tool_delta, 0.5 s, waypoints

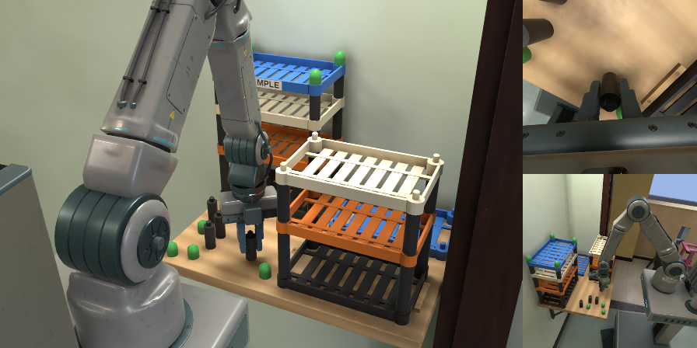R -40 672 944, 0 100 0, 98 0 21, 22. Base. Camera 1473, -1 47 88, 100 3 0

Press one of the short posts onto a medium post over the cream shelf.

R481518304500500526479 B500500500
